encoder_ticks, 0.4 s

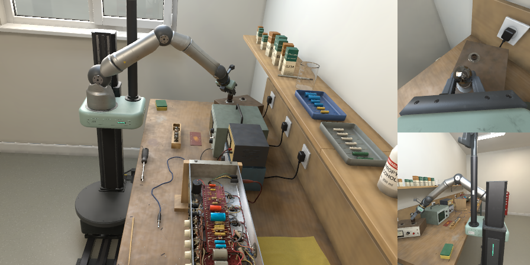R joints -91 49 11 79 53 27 93, -162 714 173, -54 46 -70, 65 76 0, 33. Torso joints 527. Base. Camera 1653 364 906, -87 9 -49, 5 100 8
1013,2605,2170,2951,2650,2357,3108,33,527,0,0,2048

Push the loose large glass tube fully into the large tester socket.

1018,2632,2179,2944,2654,2347,3092,23,526,0,0,2048
